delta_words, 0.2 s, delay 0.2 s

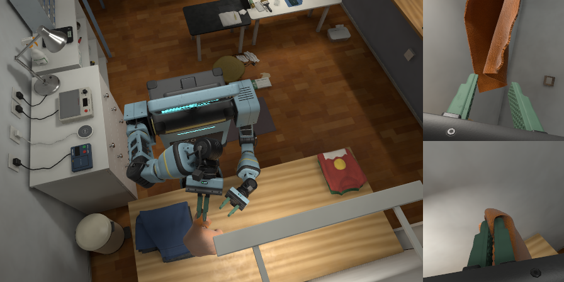R -34 887 173, -10 41 -91, -99 0 10, 5. L 60 1352 292, -60 -42 -68, -75 0 66, 41. Base. Camera 2414, 0 90 44, 100 1 0

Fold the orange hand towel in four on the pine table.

R right 0 tipaway 0 open 1 L left 18 up 10 near 12 B500500500
